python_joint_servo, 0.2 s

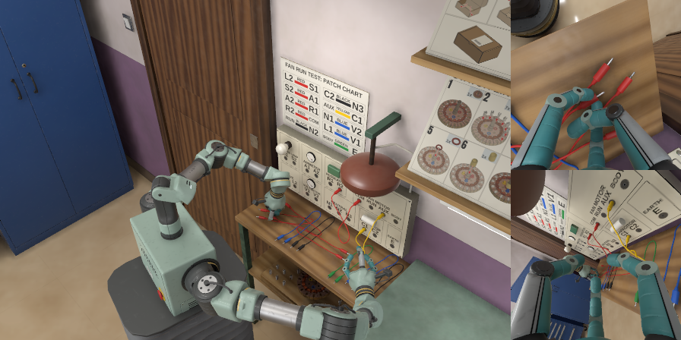R joints 103 57 -143 94 -104 -57 39, 579 -234 210, 55 84 0, 0 0 -100, 39, tips 0 -28 146, 24 14 146, -24 14 147. L joints 89 33 -112 83 -123 97 130, 535 277 21, -8 25 -97, -31 91 26, 20, tips 0 -29 103, 11 -6 145, -12 -5 145. Torso joints 351. Base. Camera -242 -1092 1551, 36 69 -63, 85 -51 -7
right.servo_j([1.792, 0.995, -2.502, 1.642, -1.814, -0.990, 0.685])
right.gripper.move(0.039)
right.move_thumb(0.000, -0.028, 0.146)
right.move_index(0.024, 0.014, 0.146)
right.move_middle(-0.024, 0.014, 0.147)
left.servo_j([1.551, 0.583, -1.958, 1.448, -2.155, 1.700, 2.275])
left.gripper.move(0.020)
left.move_thumb(0.000, -0.029, 0.103)
left.move_index(0.011, -0.006, 0.145)
left.move_middle(-0.012, -0.005, 0.145)
torso.move(0.351)
base.move(0.000, 0.000, 0.000)

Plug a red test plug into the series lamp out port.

right.servo_j([1.791, 0.994, -2.502, 1.641, -1.813, -0.990, 0.685])
right.gripper.move(0.040)
right.move_middle(-0.024, 0.013, 0.146)
left.servo_j([1.559, 0.602, -1.973, 1.601, -2.201, 1.690, 2.308])
left.gripper.move(0.005)
left.move_index(0.004, -0.004, 0.142)
left.move_middle(-0.004, -0.004, 0.142)
